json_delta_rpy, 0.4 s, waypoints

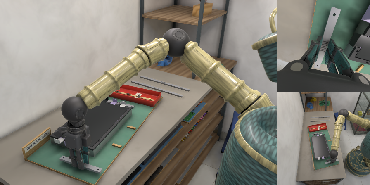R 659 216 46, 0 0 -100, 22 -97 0, 19. Camera 29 712 741, 52 -72 -46, -80 -59 1

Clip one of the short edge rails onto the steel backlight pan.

{"arm": {"position": {"x": 35.9, "y": -19.3, "z": 55.4}, "grip": 0.00}}
